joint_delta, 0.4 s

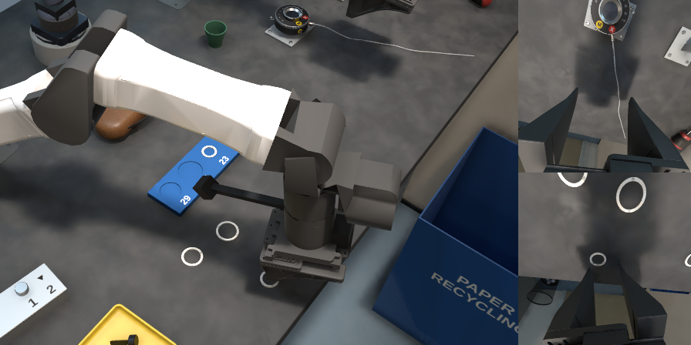R joints 15 55 43 74 90 -2, 519 -173 32, 13 4 -99, -29 96 0, 38. L joints 0 28 73 82 90 3, 399 296 109, -5 -1 -100, -4 100 0, 75. Camera 665 -558 747, -27 55 -79, 85 52 8

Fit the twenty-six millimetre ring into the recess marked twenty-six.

R495516480504501501500
